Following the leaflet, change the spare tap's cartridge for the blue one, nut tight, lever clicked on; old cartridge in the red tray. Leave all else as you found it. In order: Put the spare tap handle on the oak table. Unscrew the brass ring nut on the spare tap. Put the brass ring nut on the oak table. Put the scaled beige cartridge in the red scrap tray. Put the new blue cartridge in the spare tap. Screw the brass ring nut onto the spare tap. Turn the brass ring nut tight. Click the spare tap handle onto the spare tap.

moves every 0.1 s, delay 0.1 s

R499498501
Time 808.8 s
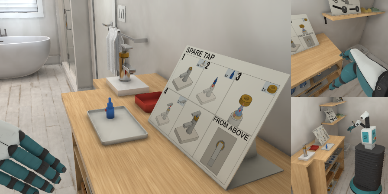C520 R451568358529582549587499451096t515488623i521606624m504606625r487607622l472604602e365571302

hold
Ri501500500r500489501l500498501
Ri502500500m501500500r500458494l502476507
Ri502500500m502500500r502437467l506446496
Rm502500500r503451448l507440468
Rl505463455
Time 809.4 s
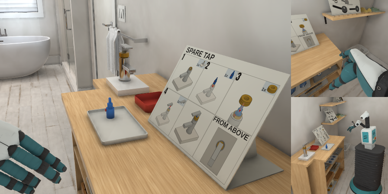C520 R451568358529582549587499451096t515488623i523605624m505606625r488561612l474575609e365571302

Rl501490466
Rl500500486
Rr500500498l500502495
R499496502r500501496l500501497
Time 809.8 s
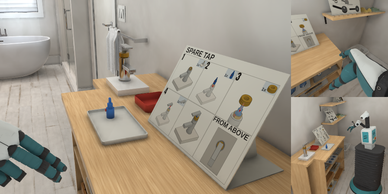C520 R451568358529582549587499451096t515488623i523606624m506606625r490540571l478538563e365571302

R499492502e498494500
R499485502r500500498e497489500
R498479501500500499500r500500499e496483501
R498476501e498483502
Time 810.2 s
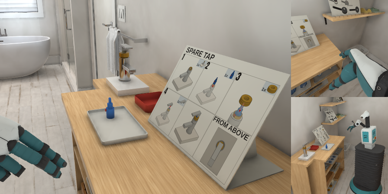C520 R451565358529582549587499451096t515488623i523606624m506606625r490540567l478539560e365569303

R499472501e501482504
R500473501e500481504
R500475502e499481504
R499478501e497480503
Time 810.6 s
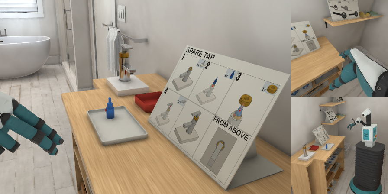C520 R451554358530582549587498451096t515488623i523606624m506606625r490540566l478539560e366562304

R499477501e497480502
R499478501e497480502
R499477502e498480502
R499479502e497480502
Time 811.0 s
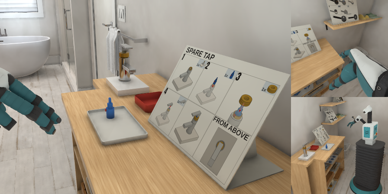C520 R451547358529582549587499451096t515488623i523606624m506606625r490540566l478539560e366555306

R500479501e496480501
R500478501e497479501
R499478501e497479501
R499480502e497480501
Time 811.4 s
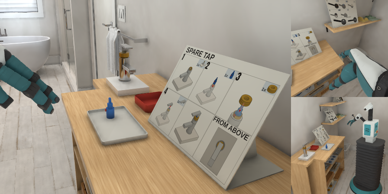C520 R451537358529582549587498451096t515488623i523606624m506606625r490540566l478539560e366547308

R499479502e497480501
R500478501e498479500
R499480501e497480500
R499481501e497481500
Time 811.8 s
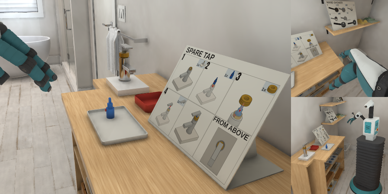C520 R451529358529582549587498451096t515488623i523606624m506606625r490540566l478539560e366540309

R499482502e497481500
R500481502e498480500
R500480502e497479500
R500480501e497478499
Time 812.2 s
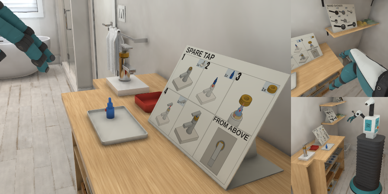C520 R451522358529582549587499451096t515488623i523606624m506606625r490540566l478539560e365533309

R499484501e495480498
R499490501e495485498
Re495491498
R499498501500500501500
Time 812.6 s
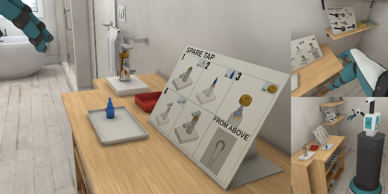C520 R451516358529582549587498451096t515488623i523606624m506606625r490540566l478539560e364526309

R499498501
hold
hold
hold
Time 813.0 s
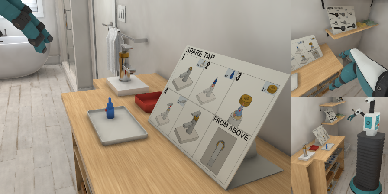C520 R451516358528582549587499451096t515488623i523606624m506606625r490540566l478539560e364525309

B501502502
B503508507
B505516514
B508524520
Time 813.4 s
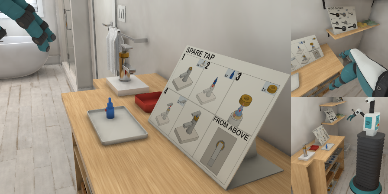C520 R452516361528582550588499452096t515488623i523606624m506606625r490540566l478539560e366525311

B510532527
R502498505499500500500 B512539533
B514545538
B516551544
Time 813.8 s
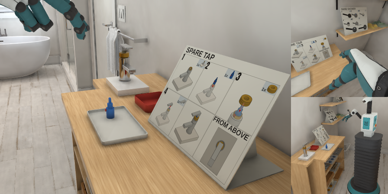C520 R459516388524582552591499459096t515488623i523606624m506606625r490540566l478539560e377526328

B517556549
B518561552
B519565555
B520567557
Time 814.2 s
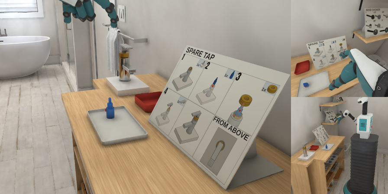C520 R468516432516582554596499473096t515488623i523606624m506606625r490540566l478539560e393526361

B520570560
R498498501 B520570560
B520571561
B521571561
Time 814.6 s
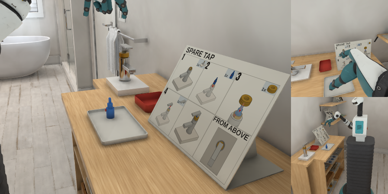C520 R468516488506582556600499490096t515488623i523606624m506606625r490540566l478539560e407526402

B520568559
B519566556
B518562553
B517558550
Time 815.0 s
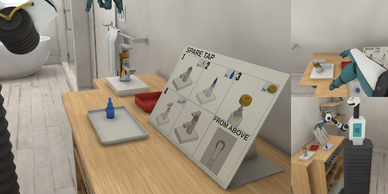C520 R459516541497582557600499507096t515488623i523606624m506606625r490540566l478539560e414525447

B516553546
B515548541
B513541535
B511535530
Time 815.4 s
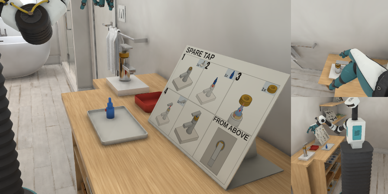C520 R448516576490582556598499519096t515488623i523606624m506606625r490540566l478539560e413525482

B509527523
B506519516
B504511510
hold
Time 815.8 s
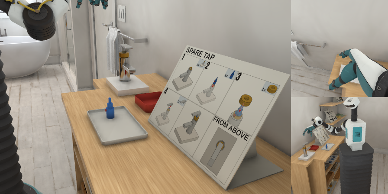C520 R438516598486582555597499526096t515488623i523606624m506606625r490540566l478539560e411525501

hold
hold
hold
hold
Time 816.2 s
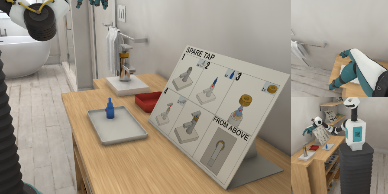C520 R439516598486582555597499526096t515488623i523606624m506606625r490540566l478539560e411525503

hold
hold
hold
hold
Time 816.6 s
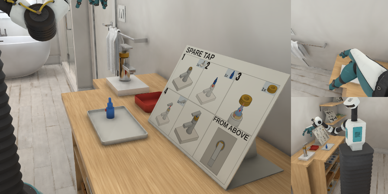C520 R438516599486582555596499526096t515488623i523606624m506606625r490540566l478539560e411525503

R504502507507504506500t500508501i500489501m500492500
R510506516516508512500t500512501i500485501m500488500
R517511523525512521500t500514501i500487500m500488500
R522513525531516527500t500512500i501491500m500488500
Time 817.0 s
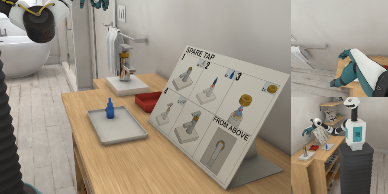C520 R440517602483575563598504522087t515495624i523595626m506599625r490540566l478539560e410527503

R524513523534517530500t500506500m500495500
R522513520535517531500t500505500m500495500
R521512517535517531500t500503500i500499500m500499500
R519512515535516532500t500510500i499496500m500496500r500500498l501500498
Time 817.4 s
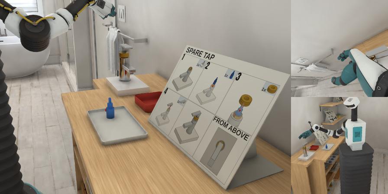C520 R450522613479525595591541509065t515507624i524586626m506588625r490540566l478539560e405534502

R518510512535515531500t500503500i499499500m500498500r500500499l501500499
R517510510536515531500t500499500m500498500r500500501
R517509508537516530500t500496500r500500501l500500501
R517509507537516530500
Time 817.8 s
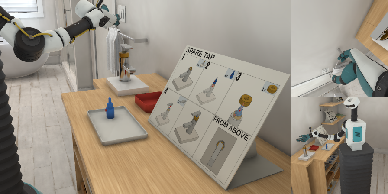C520 R459524618501472596568570520060t515510624i523585626m506586625r490540566l479539559e397545507

R516508505538517530500i501501500
R515506503538517528500
R513505501535516525500
R511504500531515522500
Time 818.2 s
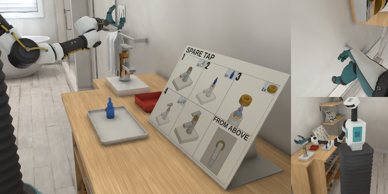C520 R468527618540436566545576547062t515509624i524585626m506586625r490540566l479539560e387555518

R509503499528514519500
R507503498527514518500
R506502498526513516500
R506502497528514517500
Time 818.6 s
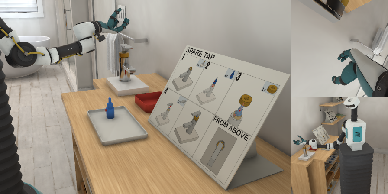C520 R473529616568432529537565567062t515509624i524585626m506586625r490540566l479539560e379559531

R506504496532517520500
R505506496536520523500
R503507495538521523500
R501508495538522523500
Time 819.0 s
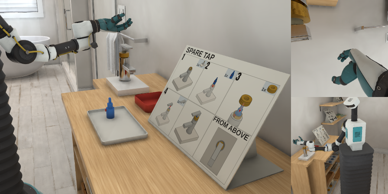C520 R477532613584447489539545581062t515509624i524585626m506585625r490540566l479539560e374558545

R499509494538523522500
R497508494538524522500
R496509494537525521500
R494509494536527520500
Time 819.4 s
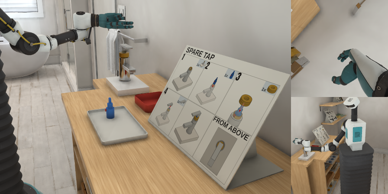C520 R477538609583493445556515582062t515509624i524586626m506585625r490540566l479539560e372552561

R492509494536529520500
R490507494533529519500
R489504496526525515500
R490501497518519511500
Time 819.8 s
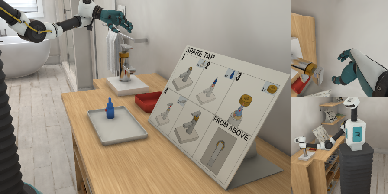C520 R473545606548549427584498554062t515509624i524586626m506585625r490540566l479539560e376541572

R492500498513515508500
R494499499508510506500
hold
R498498500501501501500
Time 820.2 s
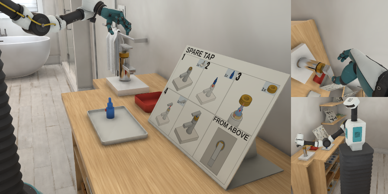C520 R470547605529565429593500538062t515509624i524586626m506585625r490540566l479539560e380534576

hold
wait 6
R497497499
R497496499
hold
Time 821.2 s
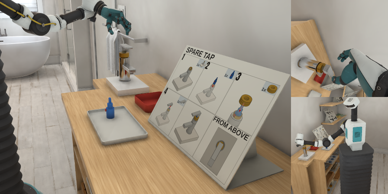C520 R469546605528566430593500537062t515509624i524586626m506585625r490540566l479539560e380534576

hold
R498498500
hold
R499501498t500505500i500495500m500495500
R503511492
R507522485500501500500i500495500m500495500
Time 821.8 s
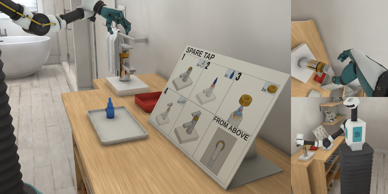C520 R469546605528566430593500537060t515510624i524584626m506584625r490540566l479539560e380534576

R508527481t500504500i500495500m500495500
R508525481t500504500i500495500m500495500
R506519484t500504500i500496500m500496500
R504514487t500501500i500499500m500499500
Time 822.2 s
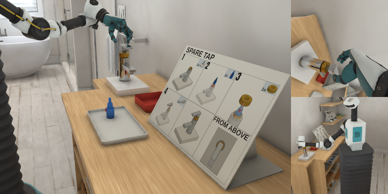C520 R472555599527566429593501536049t515515624i524578626m506578625r490540566l479539560e381539570

R502510489t500507499i499496499m500496499r500500499l500500499
R502507491t500501500i500499500m500499500r499500500l501500500
R501503495t500501500l501500500
Rl500500501
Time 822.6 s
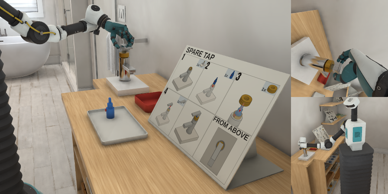C520 R475562594527566430593501536038t515520624i524574625m506574625r490540566l479539559e381542567

hold
Rt500508500i500491500m500492500r501500500
Rt500512500i500487500m500488500
Rt500511500m500489500
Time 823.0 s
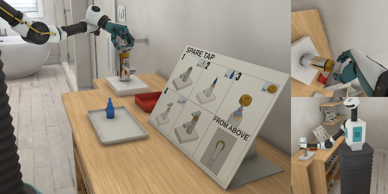C520 R475562593527566430593501536040t515520624i524575626m506574625r489540566l478539560e382542566

Rt500505499i499499499m500500499r500500499l500500499
Rt501518494i498494497m500495496r500500497l500500497
R498498499t503529489i498488495m500489494l501500497
R499497500500500499500t503531488i498486495m500487494r500500497
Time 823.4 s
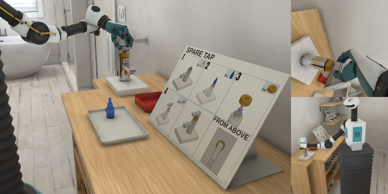C520 R475562593527566429593501536027t515525624i524568625m506568625r490540564l478539558e382542566

R499497500t503533488i498482495m499484494r500500497l501501497
hold
Rr500500497l500500498
Rt503533487r500500497l500500498
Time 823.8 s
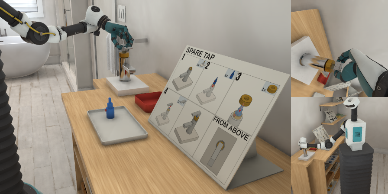C520 R475562593527565429593500536026t515526624i524567625m506567625r491540561l479540555e381542566

hold
R499496500r499501498l500501498
R499494500
R499492500
R499491500r500501499l500501499
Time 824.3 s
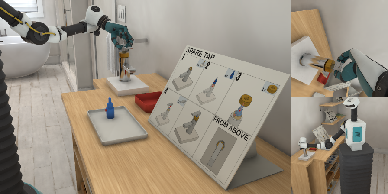C520 R475562593527566429593500536026t515526624i524567626m506567625r490541558l479541552e381542566

R498492500
R498493500
R498492500r500501499l500500499
R498492500
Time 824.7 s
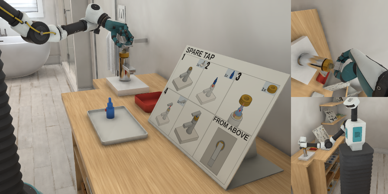C520 R475560593527565430593500536026t515526624i524567626m506567625r490542557l478542552e382542566

R498489500
R498486500
R498483500
R498483500
